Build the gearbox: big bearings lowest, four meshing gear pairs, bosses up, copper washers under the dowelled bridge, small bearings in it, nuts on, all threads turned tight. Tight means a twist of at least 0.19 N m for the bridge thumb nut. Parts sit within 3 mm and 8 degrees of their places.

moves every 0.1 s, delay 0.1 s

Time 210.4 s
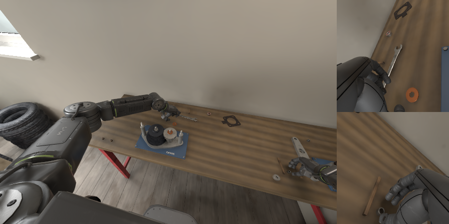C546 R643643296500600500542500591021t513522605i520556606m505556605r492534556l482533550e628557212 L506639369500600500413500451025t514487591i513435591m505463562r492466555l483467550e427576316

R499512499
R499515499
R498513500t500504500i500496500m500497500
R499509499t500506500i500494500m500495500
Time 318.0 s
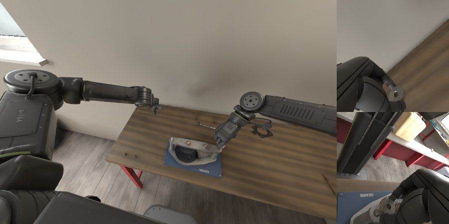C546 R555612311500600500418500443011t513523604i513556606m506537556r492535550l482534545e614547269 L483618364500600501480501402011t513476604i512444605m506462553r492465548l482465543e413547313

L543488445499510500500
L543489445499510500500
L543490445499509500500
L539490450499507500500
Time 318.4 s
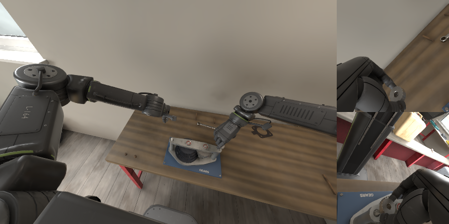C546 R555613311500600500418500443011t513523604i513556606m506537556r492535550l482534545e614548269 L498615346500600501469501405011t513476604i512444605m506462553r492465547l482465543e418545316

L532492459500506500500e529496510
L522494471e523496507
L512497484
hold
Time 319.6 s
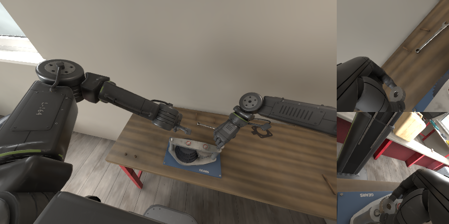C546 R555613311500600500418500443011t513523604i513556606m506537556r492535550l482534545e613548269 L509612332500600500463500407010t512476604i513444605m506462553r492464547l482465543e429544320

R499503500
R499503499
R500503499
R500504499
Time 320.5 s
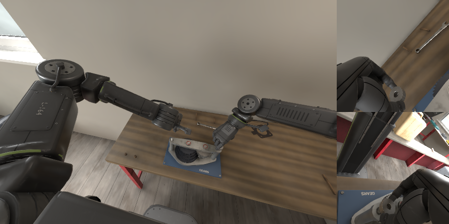C546 R555616311500600500418500443011t513523604i513556606m506537556r492535550l482534545e613549270 L509612332500600500463500407010t512476604i513444605m506462553r492464547l482465543e429544320

hold
R499502499
R499505499
R499507499
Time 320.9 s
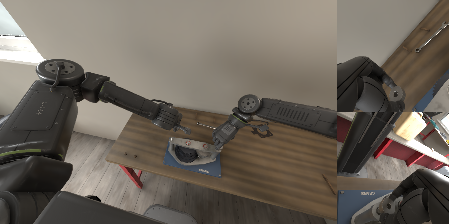C546 R555616311500600500418500443011t513523604i513556606m506537556r492535550l482534545e613549270 L509612332500600500463500407010t512476604i513444605m506462553r492464547l482465543e429544320

R499507499500502500500
R500505499500514500500 Lt502489497
R500502499500527500500e512497483
R500500499500538500500
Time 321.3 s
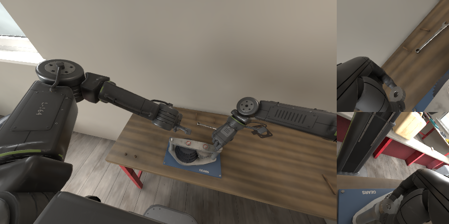C546 R555618311500600500416500446011t513523604i513556606m506537556r492535550l482534545e613551269 L509612332500600500463500407010t512476604i513444605m506462553r492464547l482465543e429544320

R500500499500542500500i500493498
R500500499500543500500t501507499i500492498r500500499
R500500500501540501500t501506499i500494498e513493476
R500499500501528501500t500502500i500498500
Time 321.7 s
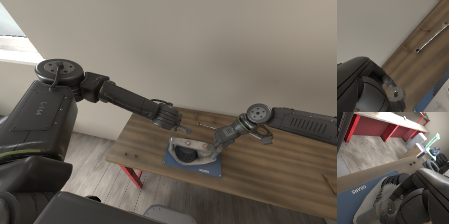C546 R555618311501600500401501489012t512522604i513556605m506537556r492535550l482534545e619549261 L509612332500600501463500407010t512476604i513444605m506462553r492464547l482465543e429543320

R500499499500515501500t500499500i501501500r500500501
R500499499500505500500t500499500i501501500
Rt500498500i500502500 L499500499
Rt500497500i500502500
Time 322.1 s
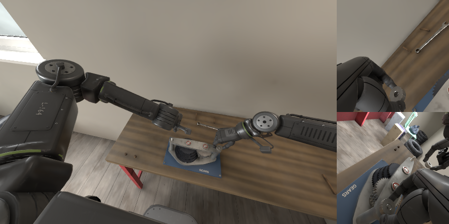C546 R555618311500600500401500514014t512521604i513557606m506538556r492535550l482534545e621547257 L509612332500600500463500407010t512476604i513444605m506462553r492464547l482465543e429544320

Ri500503500
Rm500500501l500500501
Rm500499504r500500502
Rl500500502
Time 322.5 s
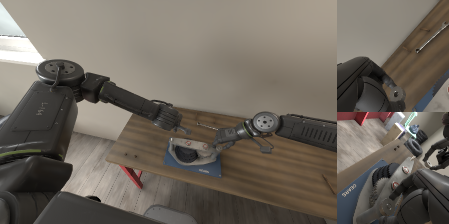C546 R555618311500600500401500514018t512519604i513561606m506537556r492535550l481534546e621547256 L509612332500600500463500407010t512476604i513444605m506462553r492464547l482465543e429544320

Rm500500504l500500502
R498499499t501500500m500500503r500500502
Rl500500501
Ri499500500m500500502l500500501
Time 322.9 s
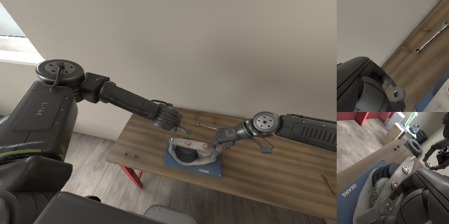C546 R555618311500600500401500514018t512518604i513561606m506537561r492535553l481534548e621547256 L509612332500600500463500407010t512476604i513444605m506462553r492464547l482465543e429544320

Rr500499502l501499502
Rl501499502
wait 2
L496496493
L493492487e498488497
L487490477500499500500e494481496
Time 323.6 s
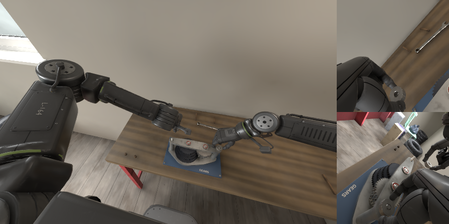C546 R555618311500600500401500514018t513518604i512561606m506537562r492534555l482533550e621547256 L509612332500600500463500407010t512476604i513444605m506462553r492464547l482465543e429544320

L484492472e496477495
L486501475499499500500e500483497
L491510485e502493500
L496511493e504500501
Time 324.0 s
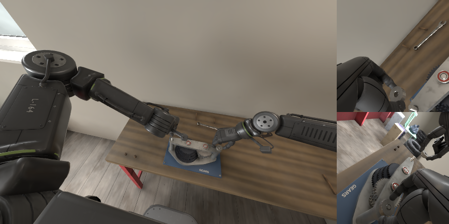C546 R555618311500600500401500514018t513518604i512561606m506537562r492534555l482533550e621547257 L505610324500600501463501407010t512476604i513444605m506462553r492464547l482465543e427537319

L498507498e502502501
Lt502489498
hold
hold
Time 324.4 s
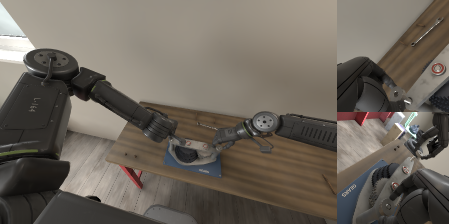C546 R555618311500600500401500514018t513518604i512561606m506537562r492534555l482533550e621547256 L504613322500600500464500407010t513476604i513444605m506462553r492464547l482465543e428537318

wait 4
L499500500
hold
hold
hold
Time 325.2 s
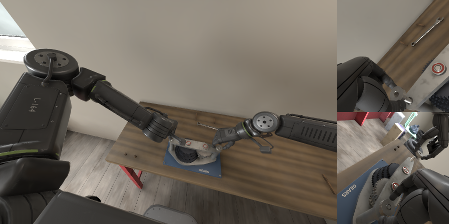C546 R555618311500600500401500514018t513518604i512561606m506537562r492534555l482533550e621547257 L504613323500600500464500407010t513476605i513444605m506462553r492464547l482465543e428538319

L500502498
L500504497
hold
L499502498
L499502499
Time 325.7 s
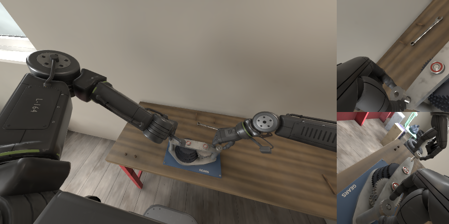C546 R555618311500600500401500514018t513518604i512561606m506537562r492534555l482533550e621547256 L504614322500600500464500407010t513476605i513444605m506462553r492464547l482465543e429538319

L499503499
L499504499
L500504499
hold
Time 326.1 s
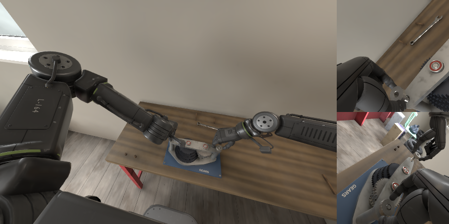C546 R555618311500600500401500514018t513518604i512561606m506537562r492534555l482533550e621547256 L504615322500600500464500407010t513476605i513444605m506462553r492464547l482465543e429539319

hold
L499500500
hold
hold
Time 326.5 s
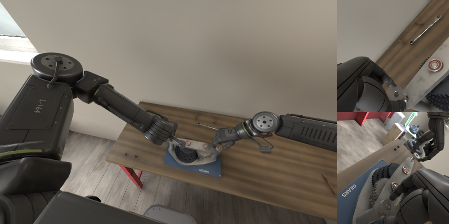C546 R555618311500600500401500514018t513518604i512561606m506537562r492534555l482533550e621547256 L504616322500600500464500407010t513476605i513444605m506462553r492464547l482465543e429540319

L499502499
L499505499
L499507499
L500507499500502500500
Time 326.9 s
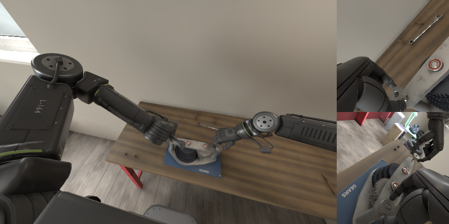C546 R555618311500600500401500514018t513518604i512561606m506537562r492534555l482533550e621547256 L504617322500600500464500407010t513476605i513444605m506462553r492464547l482465543e429540320

L500505499501513500500
L500503499501527500500e481494494
L499501499500537500500
L499500500500542500500e470497488
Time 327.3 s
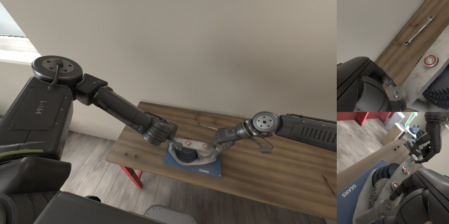C546 R555618311500600500401500514018t513518604i512561606m506537562r492534555l482533550e621547257 L504619322500600500453500412011t513476605i513445605m506462553r492464547l482465543e427541319

L500500500500543500500e471503489
L500500499500541499500t500491498i501508498e476503490
L500500499500529499500t500497499i501503499
L500499499500516499500t500501500i500499500
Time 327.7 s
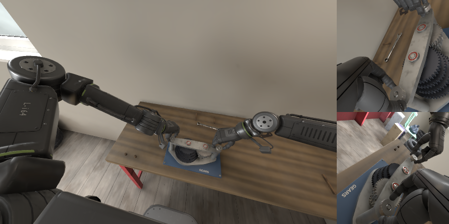C546 R555618311500600500401500514018t513518604i512561606m506537562r492534555l482533550e621547257 L504619323499600500417499444011t514476605i513444605m506462553r492464547l482465543e418540315

L500499499t500501500i500499500
Lt500502500i500498500
Lt499502500i500498500
Lt499504500i500496500
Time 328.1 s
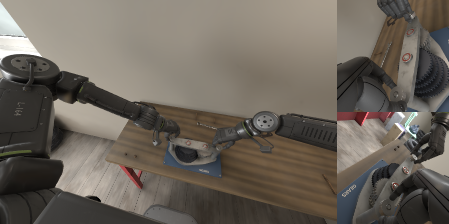C546 R555618311500600500401500514018t513518604i512561606m506537562r492534555l482533550e621547256 L504618323500600500410500456014t514479605i513442605m506462553r492464547l482465543e417539314

Li500498500
Lm500501504r500500501l501502502
R501500499500500502500t500494500i500505500 L499500499501500498500t500504499i500497500m500500505r500502505l500502505
R503501497501500507500t500490500i500509500 L499500498503500494500t500509499i500491500m500500505r500501504l500501504
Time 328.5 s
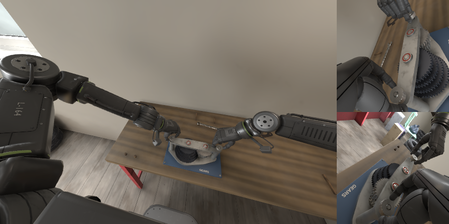C546 R555618311500600500401500514018t513518604i512561606m506537562r492534555l482533550e621547256 L504618323500600500410500456018t513482605i513439605m506463555r492464547l482466544e417539314

R504502497502500511500 L498501497505500490500t500510500i500490500m500500505r500502504l500500502
R505503497502500513500t500494500i500505500 L496502496506500488500i500493500r500501504l500500501
R505504498502500514500 L495503496506500487500t500503500m500501504r500501504l500500501
R505504498502500514500 L494504496506500487500r500500503
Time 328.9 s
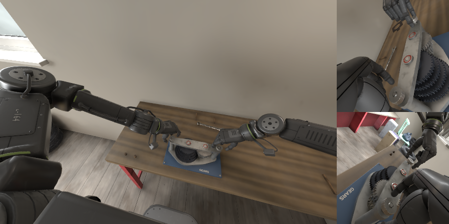C546 R556619311488599502402488513032t513509605i512570606m506537563r492534555l482533550e623551253 L504619322511599505411512457033t513492605i513430605m506463561r492467553l482467547e411545312

R505505498502500514500 L494505497506500487500l501500501
R505505498502500514500 L495505497506500487500l501500501
R507505501502500511500 L494504493505500489500l500500501
R511503506501500507500 L493503487l500500502
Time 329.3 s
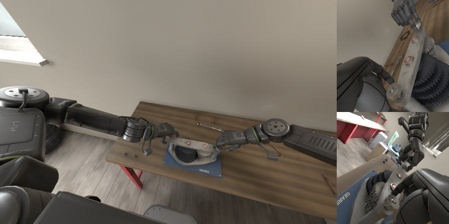C546 R558620310472596504405472513033t513508605i512570606m506537563r492534555l482533550e625557248 L503620321525596512414528458032t513492604i513429605m506463562r492466555l482467548e402556307

R514501509e499503502 L491502482
R516500508e499499503 L490501482
R516500503 L488500486
R516500497 L486500491i500504500
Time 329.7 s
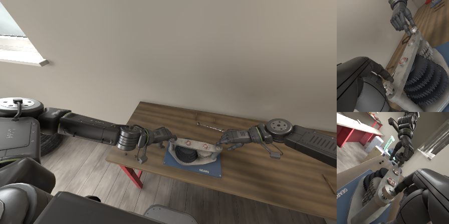C546 R562621313468595504406467513035t513508605i512574605m506537563r492534555l482533550e625560248 L500621316529595514415532459034t513492604i513426605m506463562r492466555l482467550e397561302

R513499491i501495500 L484500498i500505500
R509499485i502494500 L483500504i499506500
R503499482i502494500 L486500511i498506500
R496500479i503495500 L489500517i498506500
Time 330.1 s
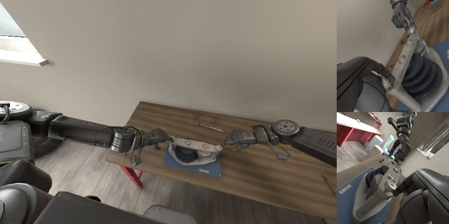C546 R566621311468595505406467514033t513508604i511570605m506537563r492534555l482533550e625559245 L495621315529595513415532459034t513492604i516428605m506463562r492466555l482467550e393560298

R490500483i503500500 L495501520i497503500
R486500489i502502500 L502501519i497498500
R485500496i500504500 L510500514500499500500i497496500
R485500501 L515499508i497494500
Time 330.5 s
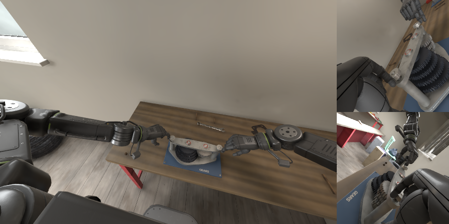C546 R564621306468595504406468513031t513508605i514567605m506537563r492534555l482533550e627559242 L495621322529595514415532459029t513492604i513437605m506463562r492466555l482467550e393559298

R487500507i499504500 L516499500i498492500
R490499512i498505501 L516499493i499491500
R495499515i498505500e495499517 L513499487i500492500
R501499515i498505500e495498516 L509499482
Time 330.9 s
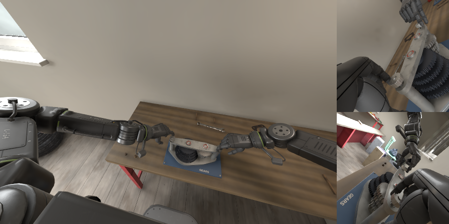C546 R560621308468595504406468513033t513508605i514570606m506537563r492534555l482533550e626560244 L499621322529595514415532458033t513492604i510428605m506463563r492466555l482467550e396560301

R507499513 L503499481
R512499509i499499500 L497499481i502502500
R515500504 L491499486i502504500
R515500497i500497500 L486500492i502506500
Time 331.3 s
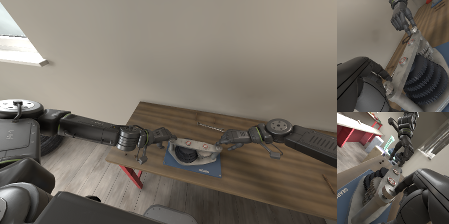C546 R562621313468595504406467513035t513508605i511574605m506537563r492534555l482533550e625559248 L500621316529595514415532458036t513492604i512424605m506463563r492466555l482467550e397562301

R513500491i501495500 L484500499i501506500
R509499486i502494501 L484500505e489491490
R503499482500500500500i503493501 L486500511i499507500
R496500479i503494501 L489500516i497508500
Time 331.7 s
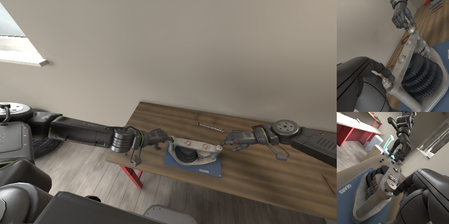C546 R567621311468595505406467514034t513508605i510572605m506537563r492534555l482533550e625559245 L495621315530595514415533459035t513492604i517426605m506463563r492466555l482467550e392561297

R489500481i503498500 L494501519
R485500489i502501500 L501502521i495501500
R485500497i500503500 L509501516i496497500
R485501502 L515500509i496495500
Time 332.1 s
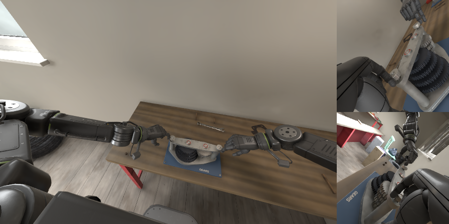C546 R564621306468595504406468513031t513508605i514566605m506537563r492534555l482533550e627559242 L495621322530594514415533459029t513492604i514437605m506463563r492466555l482467550e393559298

R488500507i498505500 L517499500i497493500
R490499512i498506500 L516499493i499492500
R495499516i498506500 L513499487i499492500
R502499517i498503499e495499516 L509498482
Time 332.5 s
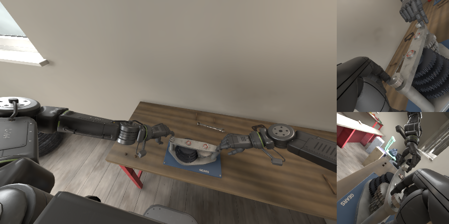C546 R560621308468595504406468513033t513508605i514572606m506537563r492534555l482533550e626560244 L499622322529595514415532458033t513492604i510429605m506463563r492466555l482467550e397560301

R508499513i498500499 L503498481i501499500
R512499509 L497499481i502502501
R514499503i499498500 L491499485i502505501
R514499497i500497500 L486499490i502507501
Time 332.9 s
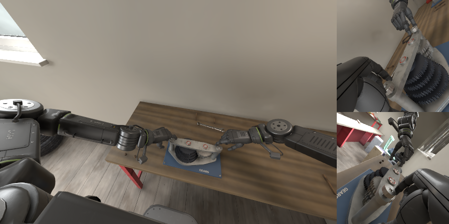C546 R562621313468595504406467513035t513508605i511574605m506537563r492534555l482533550e625560248 L500621316529595514415532458036t513492604i511422605m506463562r492466555l482467550e397562301

R514499491 L483500498i501508500
R512500485i502495501 L481500504i500508500
R508500485 L483500507i499508500
R503500488i503496501 Li497506500
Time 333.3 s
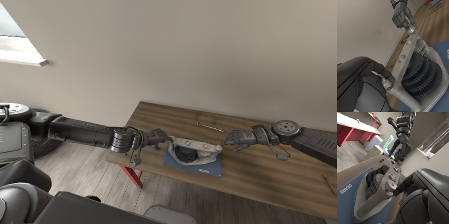C546 R567621311468595505406467514033t513508605i511571605m506537563r492534555l482533550e625560245 L495621315529595514415533459033t513492604i516430606m506463563r492466555l482467550e392561297

R500500494
Ri501501500 Li499498500
R500500499 Li500497500
Li500497500
